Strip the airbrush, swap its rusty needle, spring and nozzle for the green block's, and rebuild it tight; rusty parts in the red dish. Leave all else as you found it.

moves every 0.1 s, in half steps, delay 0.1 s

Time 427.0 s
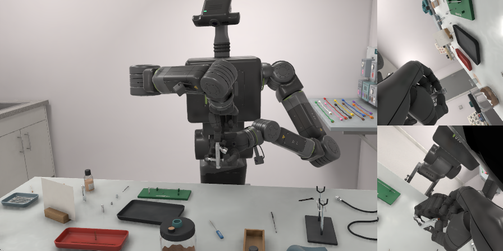C514 R517572483501600505518495598006t517532607i518562608m506544574r491540566l479540559e464529510 L515589480463524410593500462000t518465606i519445608m507455563r490457556l478458551e616605548

R498500501500578500500
R498498501499594498500e402500526
R498496501499600498500
R498496501499608498500e392482548
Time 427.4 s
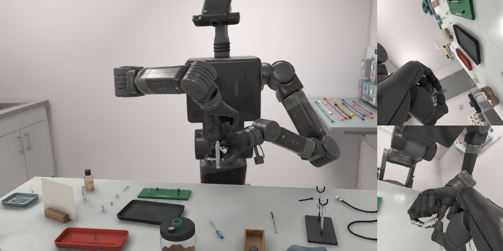C514 R517572482503600504564495577006t517532607i518562608m506544574r491540566l479540559e450530513 L515589480463524410593500462000t518465606i519445608m507455563r490457556l478458551e616605548

R498496501499608498500
R498496501497604499500
R498498501497602499500e440450551
R501498502497586499500
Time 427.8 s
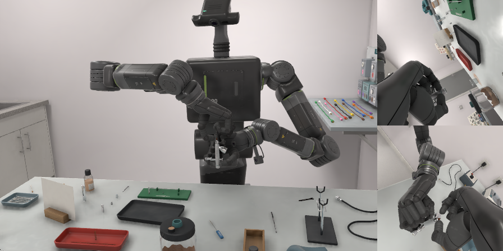C514 R517572482504600500599496511006t517532607i518562608m506544574r491540566l479540559e430525523 L515589480463524410593500462000t518465606i519445608m507455563r490457556l478458551e616605548

R501496502499568498500
R501498502499540498500
R501498502499516498500
hold
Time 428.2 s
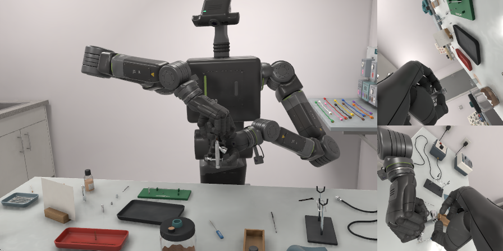C514 R516572481505600497593495464006t517532607i518562608m506544574r491540566l479540559e425515529 L515589480463524410593500462000t518465606i519445608m507455563r490457556l478458551e616605548

hold
hold
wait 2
R503496503
hold
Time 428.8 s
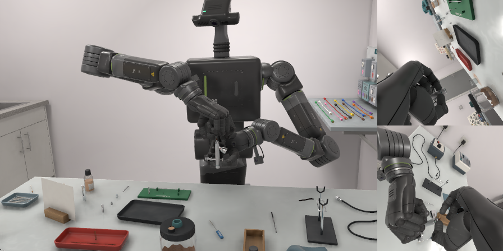C514 R516572481505600497592494462006t517532607i518562608m506544574r491540566l479540559e425515530 L515589480463524410593500462000t518465606i519445608m507455563r490457556l478458551e616605548

hold
hold
R498498501502500499500
R497498499
R498498501501500497500
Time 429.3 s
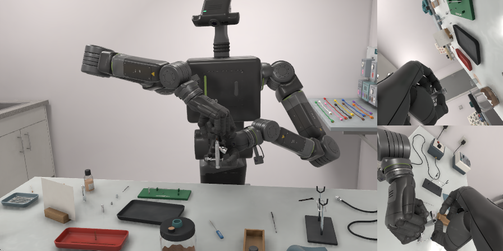C514 R517572481505600497593494462006t517532607i518562608m506544574r491540566l479540559e425515530 L515589480463524410593500462000t518465606i519445608m507455563r490457556l478458551e616605548

hold
R501498502500500500500
R501498502
Re503492501 Lt503480488
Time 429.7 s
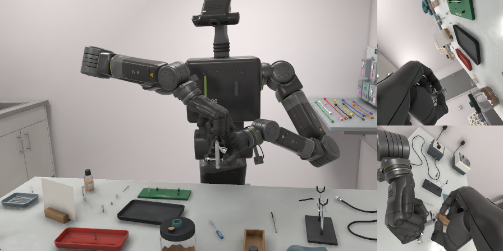C514 R516572481506600498592494462006t517532607i518562608m506544574r491540566l479540559e425516530 L515589480463524410593500462000t518465606i519445608m507455563r490457556l478458551e616605548

hold
hold
hold
Rt500504500i500495500
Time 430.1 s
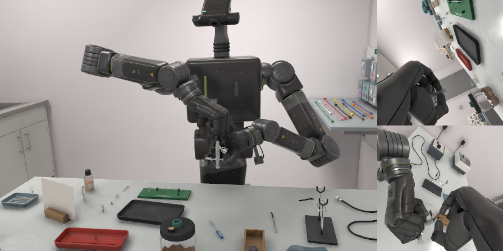C514 R516572481506600498592494462006t517532607i518562608m506544574r491540566l479540559e425515530 L515589480463524410593500462000t518465606i519445608m507455563r490457556l478458551e616605548

Rt500505500
Ri501494500
Ri501494500
Ri501494500
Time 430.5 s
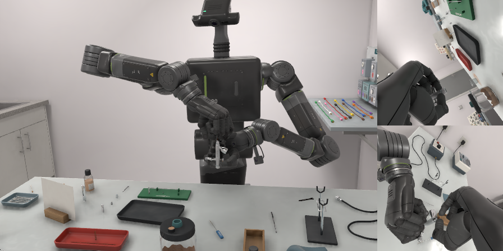C514 R516572481506600498592494462000t517537607i518558608m506544574r491540566l479540559e425515530 L515589480463524410593500462000t518465606i519445608m507455563r490457556l478458551e616605548

Ri500495499
Rt500502500i500497499
Rt500504499i500499499
Rt500505500
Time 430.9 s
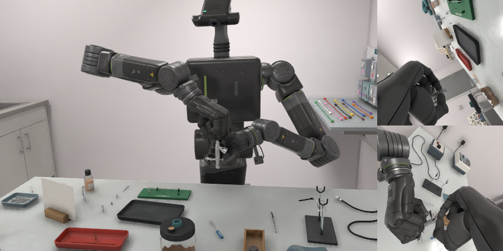C514 R516572481506600498592494462000t517538607i519552608m506544574r491540566l479540559e425515530 L515589480463524410593500462000t518465606i519445608m507455563r490457556l478458551e616605548

Rt500500499i500499499
Rt501500499i501497499m500500498r499500498l500500499
Ri501496498m500500497l500500498
Rt501501499m500500497r500500497l500500497
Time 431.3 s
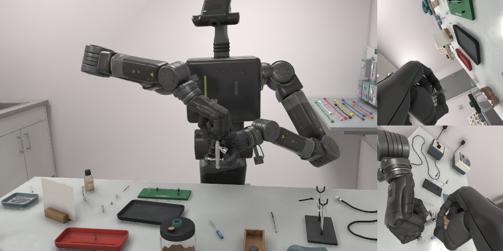C514 R516572481506600498592494462000t517539606i519552608m506544574r490540566l479540559e425515530 L515589480463524410593500462000t518465606i519445608m507455563r490457556l478458551e616605548

Rt500502499m500500497
Ri500498499r500501498
Rl500500499
hold
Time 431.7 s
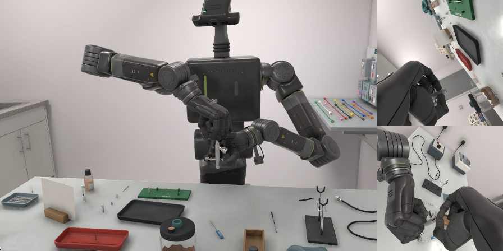C514 R516572481506600498592494462000t517539606i519551608m506544570r490540563l479540557e425515530 L515589480463524410593500462000t518465606i519445608m507455563r490457556l478458551e616605548

hold
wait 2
R502496504
hold
hold
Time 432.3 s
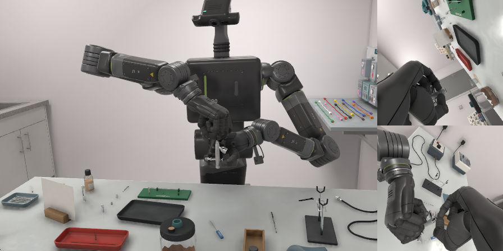C514 R516572481506600498592494462000t517539606i519551608m507544570r490541562l479540556e425515530 L515589480463524410593500462000t518465606i519445608m507455563r490457556l478458551e616605548

R501496502
hold
hold
hold
